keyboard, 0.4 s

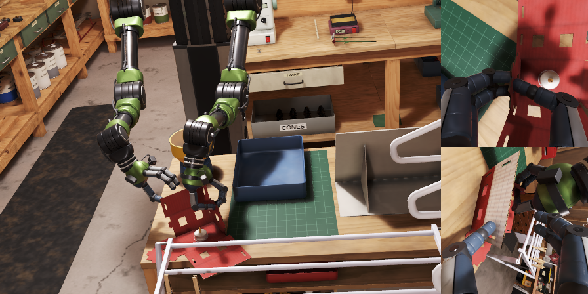R -278 941 1473, 80 44 -41, 39 -90 -21, 59, tips 0 -38 146, 12 38 147, -12 38 147. L -147 998 1444, 38 90 -23, -88 26 -40, 0, tips 0 5 128, 12 -10 128, -12 -7 130. Base. Camera 1078, -6 48 88, 99 13 0

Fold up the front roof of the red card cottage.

R> x1 thumb 0 -1 -1
